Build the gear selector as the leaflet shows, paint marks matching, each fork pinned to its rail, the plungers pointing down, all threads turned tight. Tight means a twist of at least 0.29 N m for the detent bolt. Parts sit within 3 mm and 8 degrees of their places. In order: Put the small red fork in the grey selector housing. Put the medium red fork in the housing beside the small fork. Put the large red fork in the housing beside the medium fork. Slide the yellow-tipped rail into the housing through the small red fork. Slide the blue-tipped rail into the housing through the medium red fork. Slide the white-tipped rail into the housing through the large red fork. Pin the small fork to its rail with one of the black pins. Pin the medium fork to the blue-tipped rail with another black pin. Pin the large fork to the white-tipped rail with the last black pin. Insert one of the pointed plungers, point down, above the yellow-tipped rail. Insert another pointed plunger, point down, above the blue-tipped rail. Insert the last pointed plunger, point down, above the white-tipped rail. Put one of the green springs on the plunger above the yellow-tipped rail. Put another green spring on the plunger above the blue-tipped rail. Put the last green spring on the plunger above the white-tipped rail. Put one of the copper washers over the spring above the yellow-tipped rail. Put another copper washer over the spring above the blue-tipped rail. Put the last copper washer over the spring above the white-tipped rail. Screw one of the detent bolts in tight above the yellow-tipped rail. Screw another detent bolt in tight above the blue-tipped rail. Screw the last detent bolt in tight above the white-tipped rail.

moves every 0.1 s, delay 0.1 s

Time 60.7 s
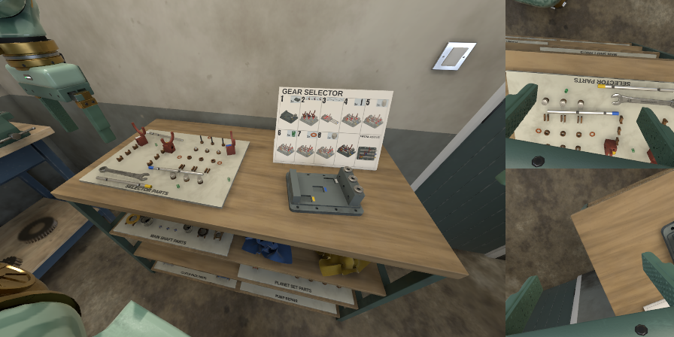C542 R626551296500600501407500537110e628519227 L414545329500600500407500537110e386486262

hold
R500496499 L500496499
R499488499e499492499 L499489499e504486497
R499479498e497485499 L499480498501500500500e505475496
R500474498501500500500e496479500 L500474498e504471496
R500475499e496478500 L500475498e504473499
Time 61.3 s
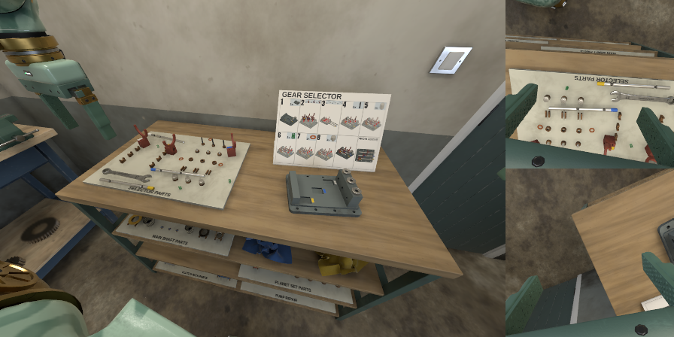C542 R626549297500600501407500537110e628519229 L414544331500600500407500537110e389483263

R500478501e495478501 L500477501e503476500
R500482501e496481501 L500481502e501479501
R500487501e497485501 L500487501e499482503
R500495500 L500494500499500500500e498489503
hold
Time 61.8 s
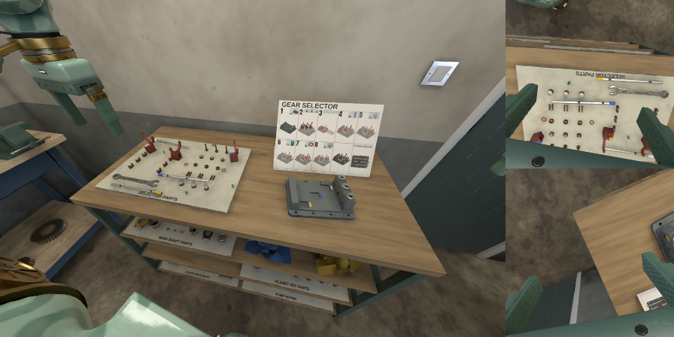C542 R628551301500600501407500537110e628520232 L416545335500600500407500537110e391483267

R500501500499500500500 L501501500500500500500
hold
hold
R500481499 L495509507500508500460e486517510
R500463499 L490521515500518500460e477532520
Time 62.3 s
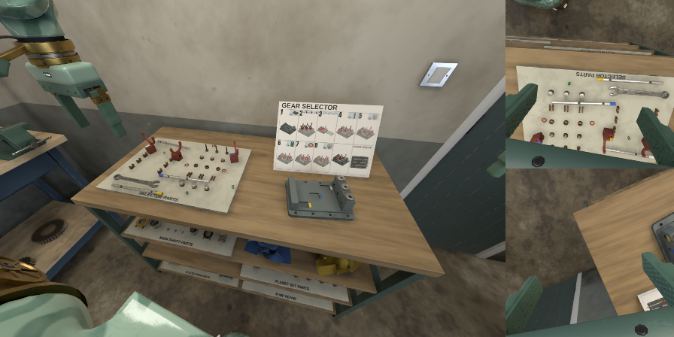C542 R628549301500600500407500537110e626519233 L415547336500600500409500541099e388486269

R499450501 L485533523500525500460e477540525
R498446501 L483538526500529500478
R499443500e473453507 L484539527501531500500
R500444499 L485539527501532500500
R500452499 L484539528501532501500
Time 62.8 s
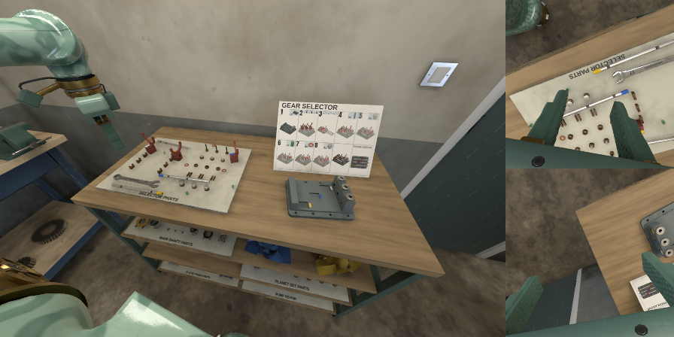C542 R628521301500600501407499537110e615497237 L408566349500600500441501581048e379508282

R500465500 L484540528501531501500
R501481500 L485540528501531500500
L485539528501531500500
L485538528501531500500
L486536527502530500500
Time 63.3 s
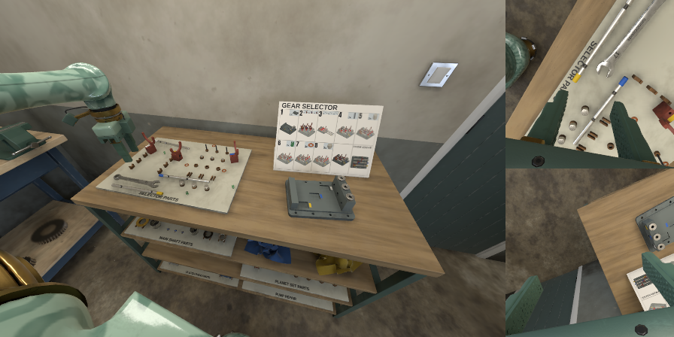C542 R628511301500600501407500537110e608491240 L399588364500600499494501600048e382520295

L488530522502525500500
L492522516502518500500
L497510509502510500500
L500502503
hold
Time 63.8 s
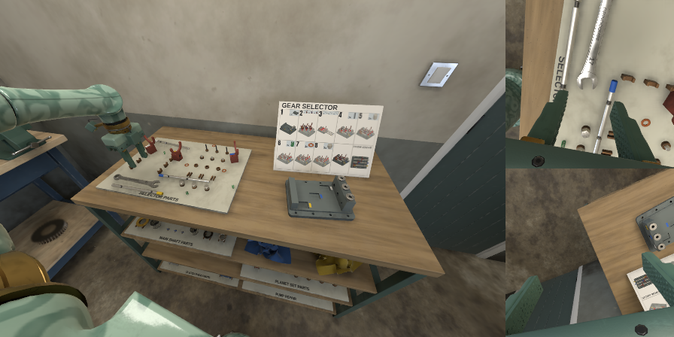C542 R628511301500600500407500537110e608491240 L395598370500600500522500598048e386523301

hold
hold
L500500500
B501501499
B505504496
B510509493
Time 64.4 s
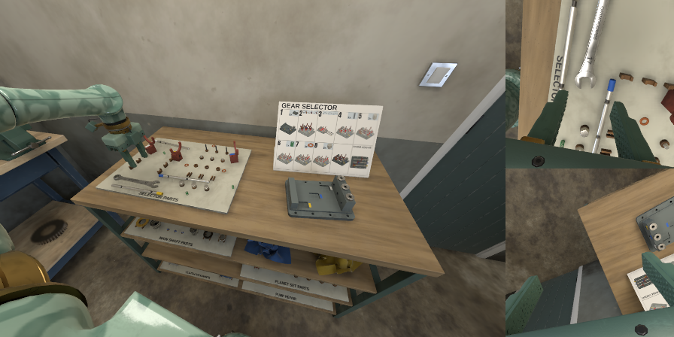C542 R628511301500600501407500537110e608491241 L395597371500600501522499598048e386523302

B514513489
B518516486
B522519484
B524522482
B525523481
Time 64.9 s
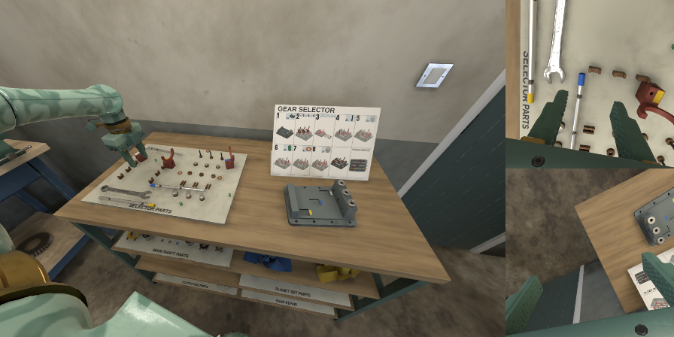C542 R628511301500600501407500537110e608491241 L395597371500600501522499598048e386523301

B525522481
B524521482
B521519484
B517515487
B513511490
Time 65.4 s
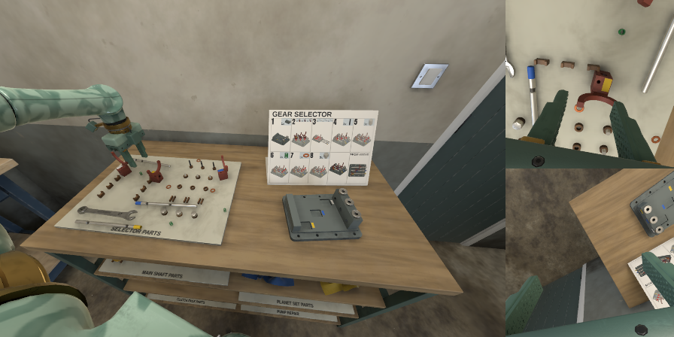C542 R628511301500600500407500537110e608491240 L395598370500600501522499598048e387523300

B508507494
hold
hold
hold
hold
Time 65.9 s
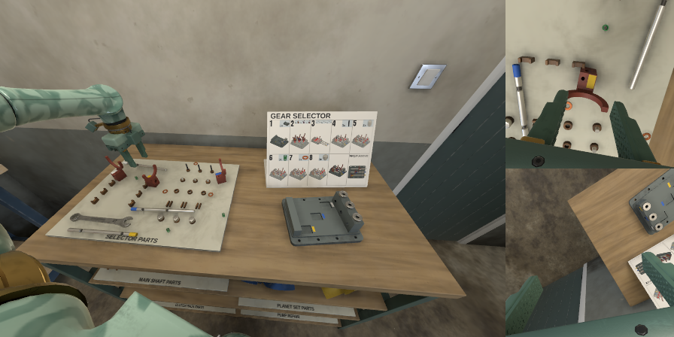C542 R628511301500600500407500537110e608491241 L395598371500600501522499598048e386523301

hold
L502510498
L503517496499499500500
L502514497
hold
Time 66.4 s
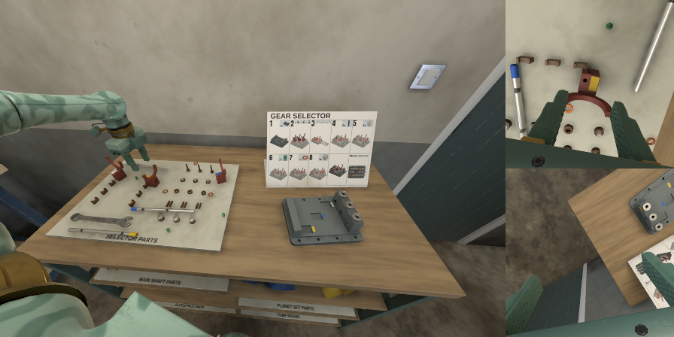C542 R628511301500600500407500537110e608491240 L396603370500600500521500598048e387524302

hold
hold
hold
hold
L500510499
L501521499
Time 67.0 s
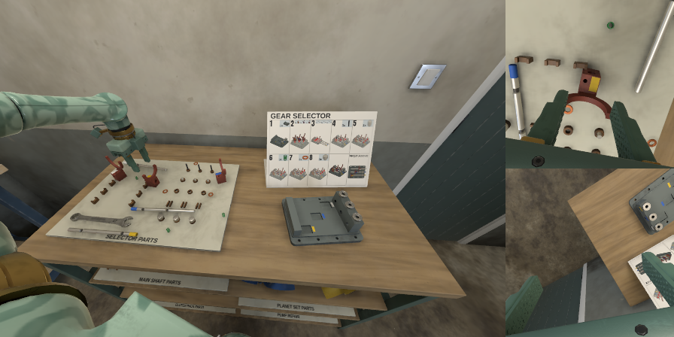C542 R628511301500600500407500537110e608491240 L396603370500600500521500598048e387524302

L500526500
L500527500
L500527500
L500526500501500500500
L500520500
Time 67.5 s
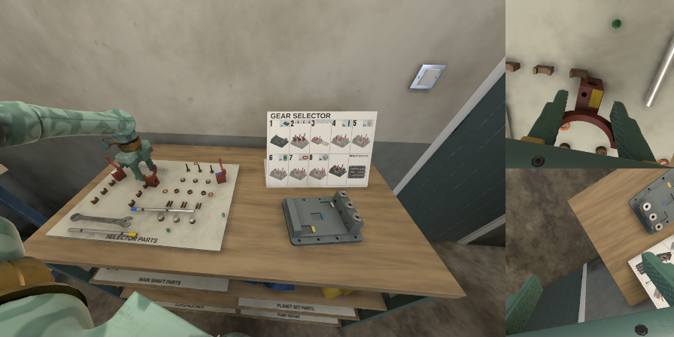C542 R628511301500600500407500537110e608491240 L396617370500600499521501598048e390529306

L500513500
L500506499
hold
hold
hold
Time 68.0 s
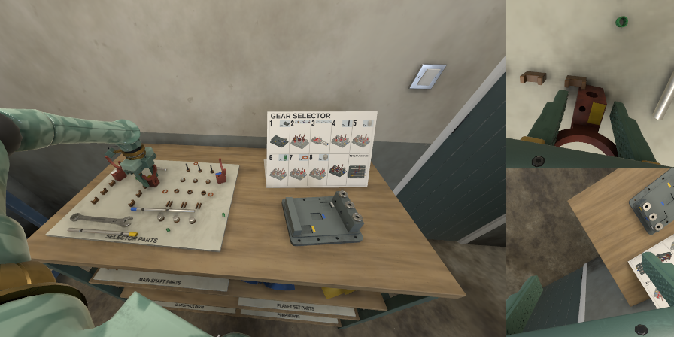C542 R628511301500600500407500537110e608491240 L396622370500600500521500598048e391531307

L500500500500500500460
L500500500500500500460
L500499500500500500464
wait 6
L500498499
hold
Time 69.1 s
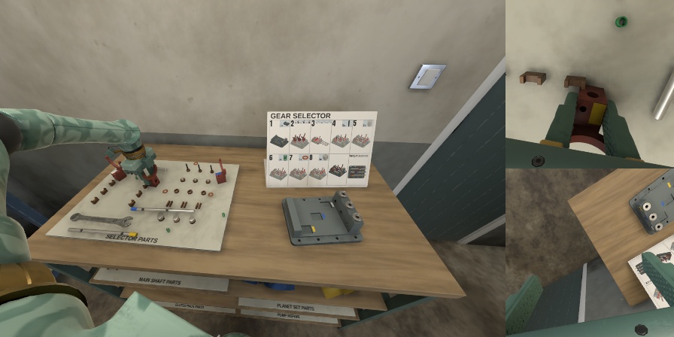C542 R628511301500600500407500537110e608491240 L396623370500600500521500598028e391531307

hold
hold
L500491500
L500483500
L500470499
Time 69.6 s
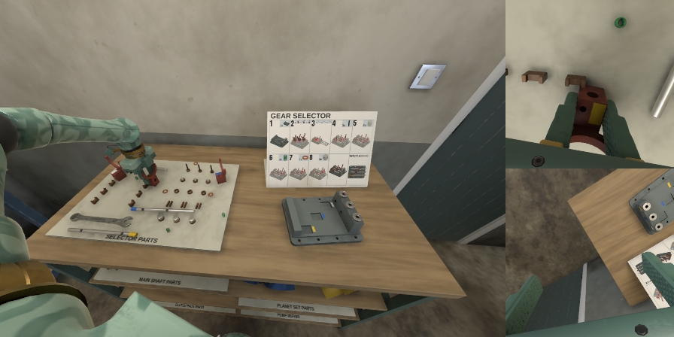C542 R628511301500600500407500537110e608491240 L396619370500600500521500598028e390529306

L501458498500501500500
L505451497500505500500
L512453495499510500500
L527467492498522500500
L540482488497535500500
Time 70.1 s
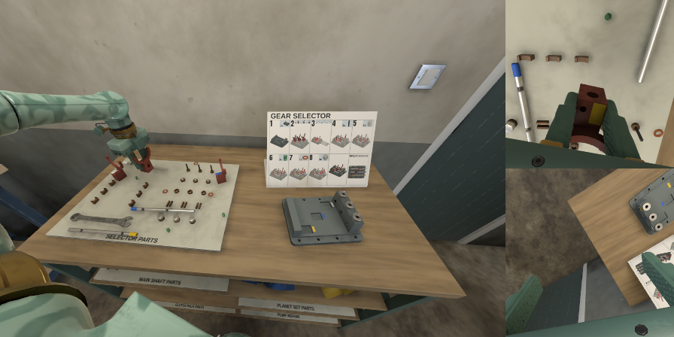C542 R628511301500600500407500537110e608491240 L402598368500600500537500593028e386522301

L548491485497542500500
L551494484497544500500
L551495484497545500500
L551496484497545500500
L551496484497545501500
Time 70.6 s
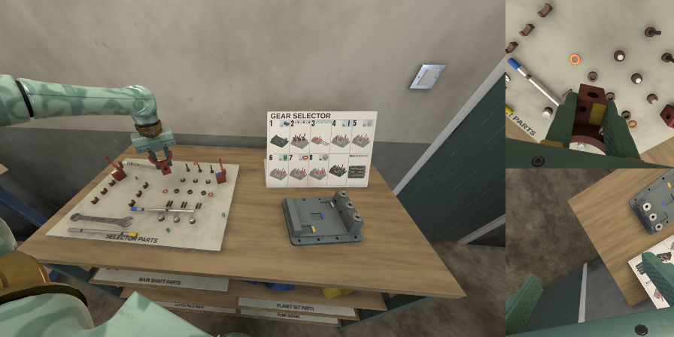C542 R628511301500600500407500537110e608491240 L425596361497600495589505545028e390519304

L551496485497545502500
L551495485498544502500e524495517
L551495485498544502500
L550496485499545502500
L550496486499544502500
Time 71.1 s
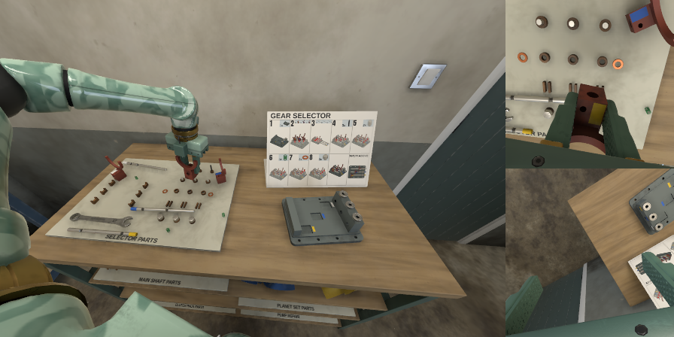C542 R628511301500600500407500537110e608491240 L455594352489599498590509457028e406514314

L547496487499541502500
L543496488499537502500
L532497491500528501500
L521497493500519500500
L510498496500510500500
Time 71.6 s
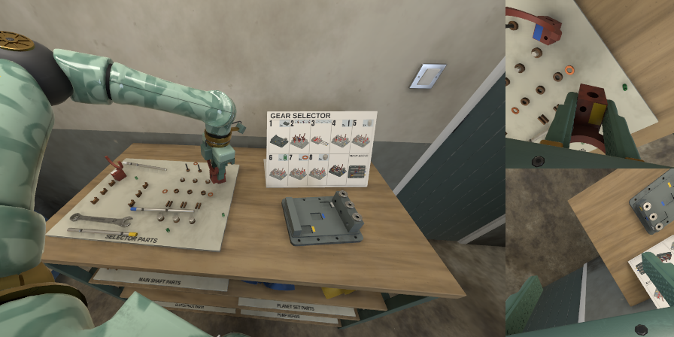C542 R628511301500600500407500537110e608491240 L474592347486599505550511414028e419512319

hold
L501499500
hold
B500500499
B498498492
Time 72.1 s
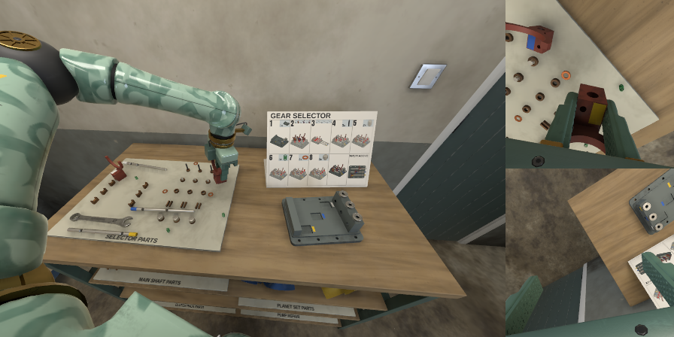C542 R628511301500600500407500537110e608491240 L475592347487599505548511413028e420512319

B495493478
B491488462
B488484449
B485481438
B483479431
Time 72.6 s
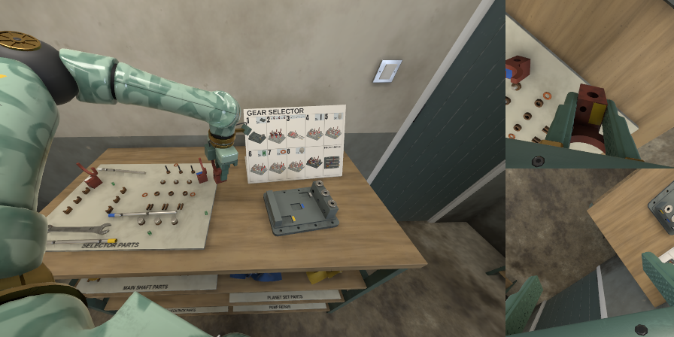C542 R628511301500600500407500537110e608491240 L475593347487599505548511413028e419512319

B483478428
B483478429
B484480435
B486483443
B489486455
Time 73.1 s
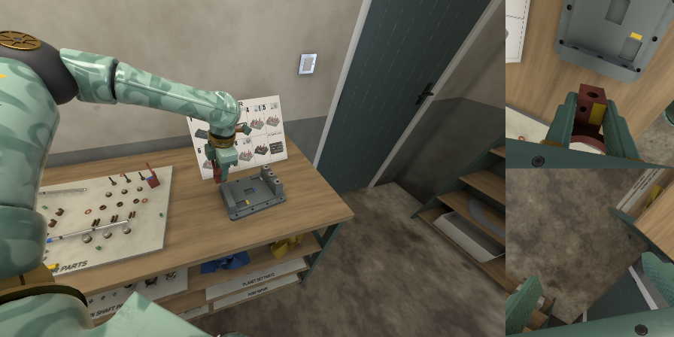C542 R628511301500600501407500537110e607491241 L475592347486599505548511413028e419512320

B493490470
B497495486
hold
hold
hold
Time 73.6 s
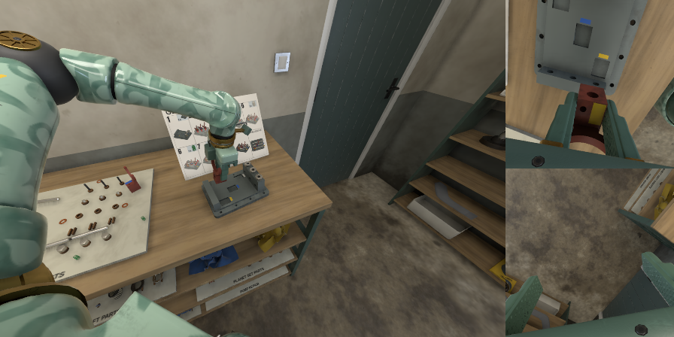C542 R628511301500600500407500537110e608491240 L475593347487599505548511413028e420512319

hold
hold
hold
hold
hold
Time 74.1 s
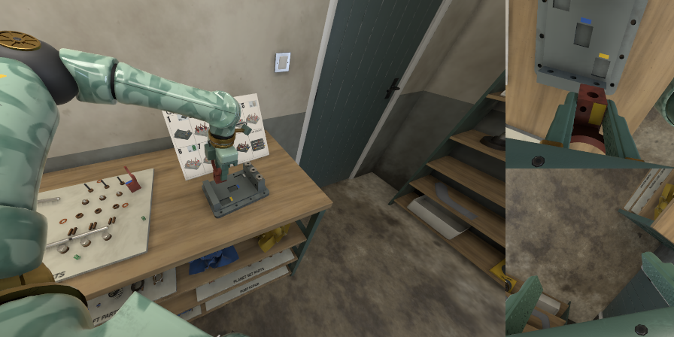C542 R628511301500600500407500537110e608491240 L475593347487599505548511413028e420512319

hold
L501510499
L501522498
L502532498
L502534498
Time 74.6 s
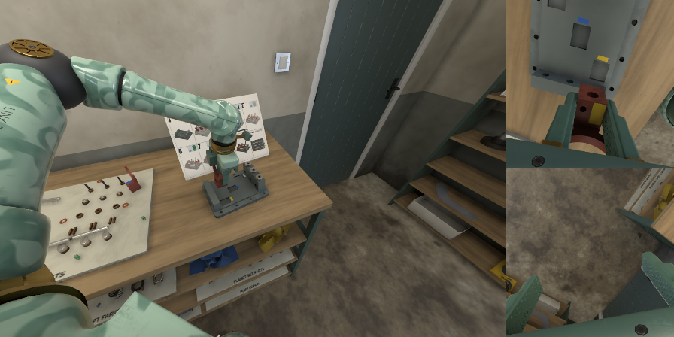C542 R628511301500600500407500537110e608491240 L476601346486599505548511413028e422516321

L502529498
L501520498500500499500
L501510499
L500502499
hold
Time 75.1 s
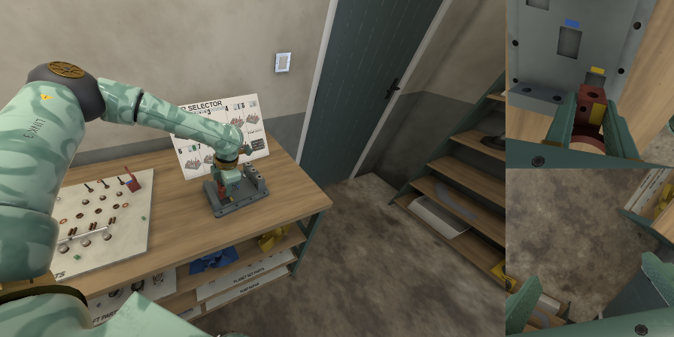C542 R628511301500600500407500537110e608491240 L477611346487599505548510413028e423521323

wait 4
L500499499
hold
hold
L499506499
L499513499
L500515500e507504503
L500512501e509500502
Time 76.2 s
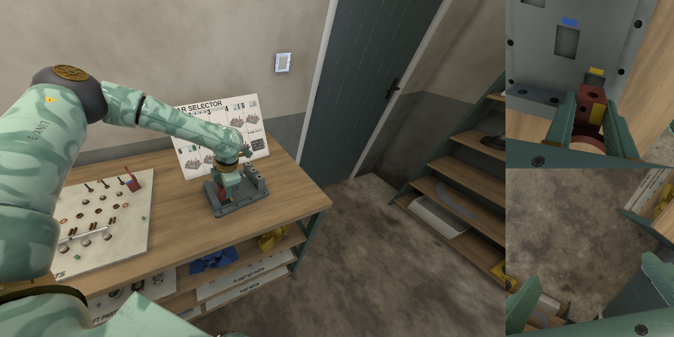C542 R628511301500600500407500537110e608491240 L476615345487599504548510413028e425523324

L500506500e507499502
L500501499
hold
hold
L499501499
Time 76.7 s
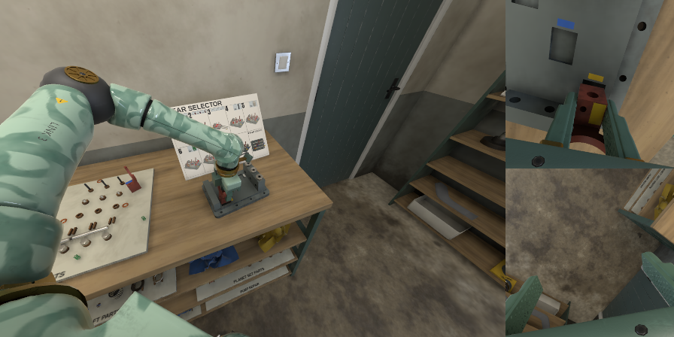C542 R628511301500600500407500537110e608491240 L476618346487599505548510413028e426523324

L499504499e504500501
L499505499e505499501
L500502499e505499501
L502500498e505499501
L504499498
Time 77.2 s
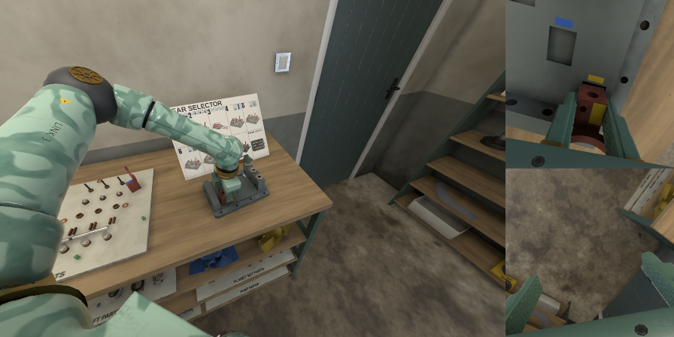C542 R628511301500600500407500537110e608491240 L476620345487599505548510413028e428522325

L503500499
hold
L500501499498500497500
L499502499497500495500e493501499
L498503499497500493500
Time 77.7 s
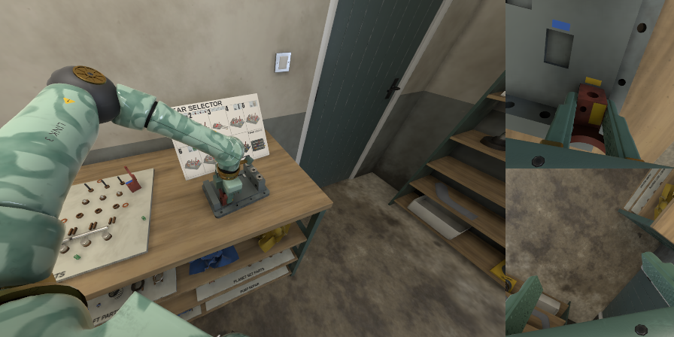C542 R628511301500600500407500537110e608491240 L477621346489599503548508413028e427523325

L498501499497500492500e486502497
L498500499497500493500
L499500499498500496500
hold
hold
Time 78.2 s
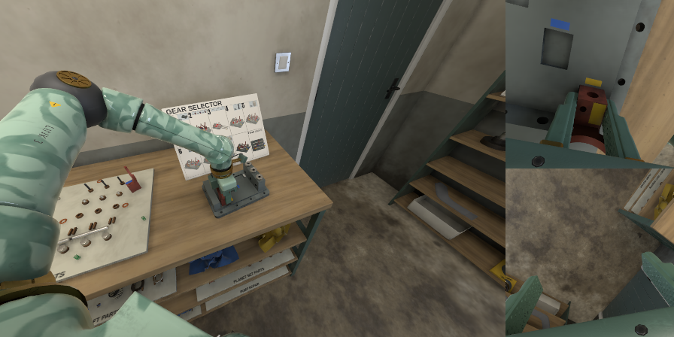C542 R628511301500600500407500537110e608491240 L476622346500600499549499413028e422524323

L499500499500500500514
hold
hold
L500500500
L500498500
L500487500
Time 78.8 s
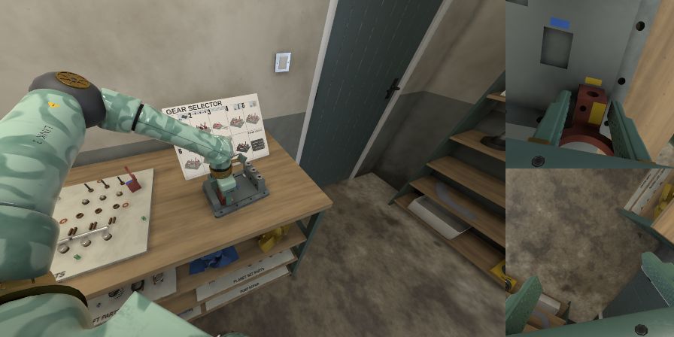C542 R628511301500600500407500537110e608491240 L476622346500600499549499413042e421524323

L501475500
L502462501
L501455502499497500506
L489464504499485500500
L474479505500471500500
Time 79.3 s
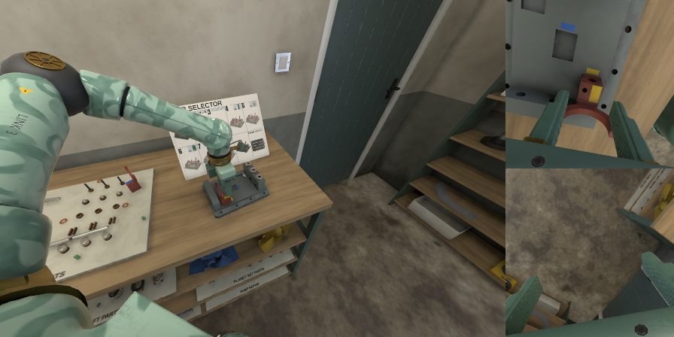C542 R628511301500600500407500537110e608491240 L476605347501600499553499415048e417514319

L461491507500461500500
L456497507500455500500
L453500507500452501500
L453500507500452501500
L454500508500452501500
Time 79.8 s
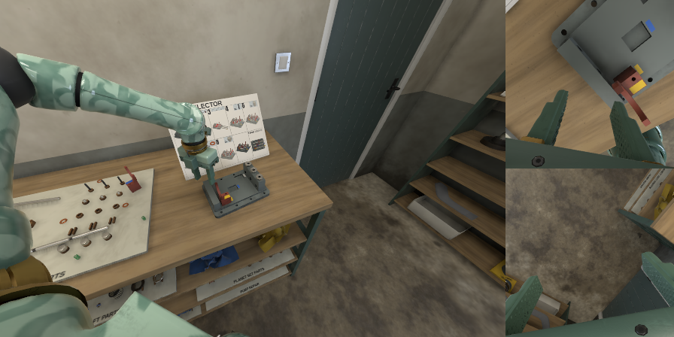C542 R628511301500600500407500537110e608491240 L455602350501600499597498475048e403511311

L453501507500452501500
L453501507500453501500
L453500507500453501500
L453500508500452501500
L453500508500452501500
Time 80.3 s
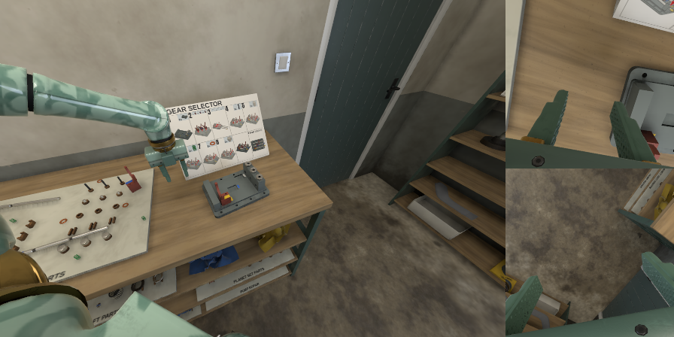C542 R628511301500600500407500537110e608491240 L431602354501600500581499559048e392511302

L453500507500452501500
L452500507500452501500e495495492
L453500507500452501500
L453499508500453501500
L453500508500453501500
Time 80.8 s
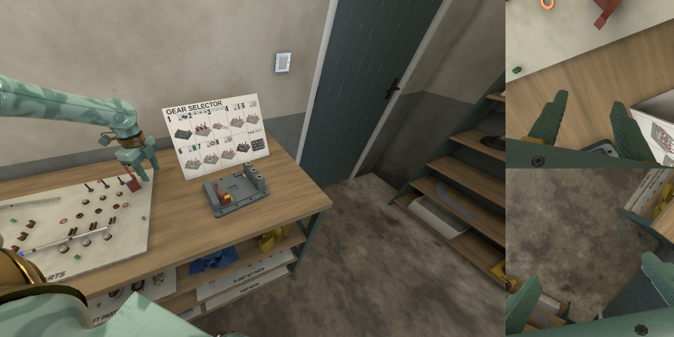C542 R628511301500600500407500537110e608491240 L406603359501600500506500600048e389510298

L454500507500453500500
L458500506500457500500e493511498
L464500505499463501500e491516497
L472500504499472501500e493515499
L481500503500481500500e495511499
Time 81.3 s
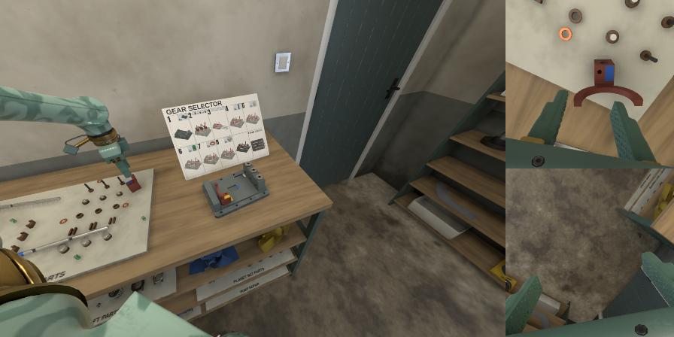C542 R628511301500600500407500537110e608491240 L384603362501600499434501575048e385516297

L491500501500491500500e497506498
hold
L500499500500500501500
hold
hold
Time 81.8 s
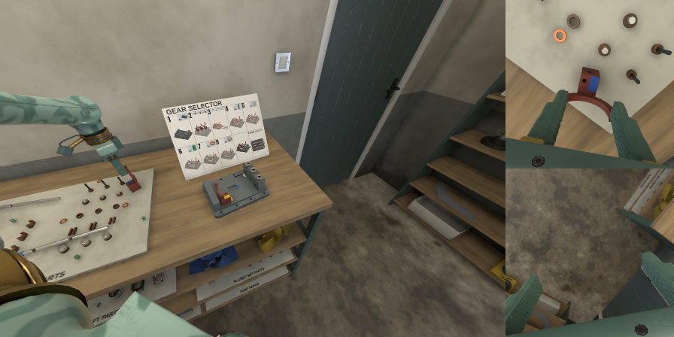C542 R628511301500600500407500537110e608491240 L380603363500600499425501566048e385517297

L500510499501500500500
L501520499
L501526499
L500527500
L500527500
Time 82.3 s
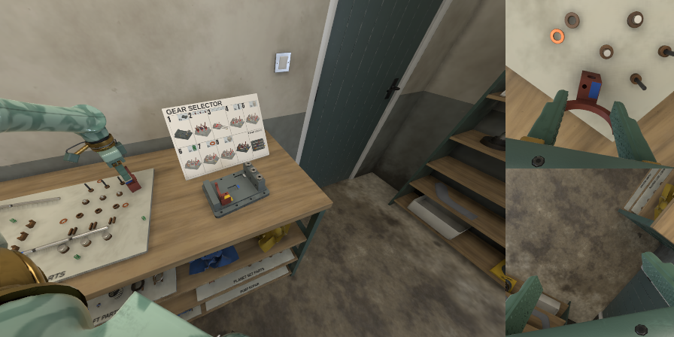C542 R628511301500600500407500537110e608491240 L381612362500600500425500566048e385522299

L501526500
L501520500
L500513500
L500506500
hold
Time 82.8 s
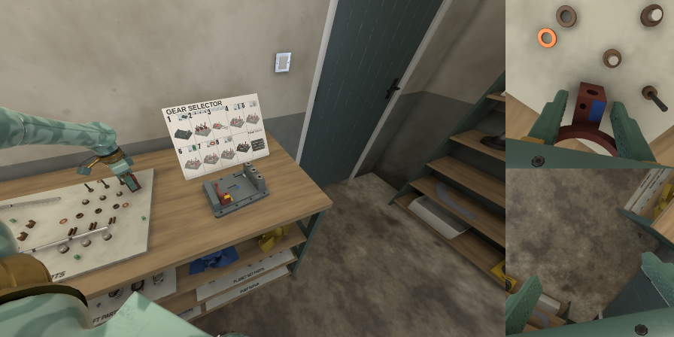C542 R628511301500600500407500537110e608491240 L381622362500600500425500566048e387527302

hold
L500499499500500500460
L500500499500500500460
L500500499500500500460
L499500500500500500490
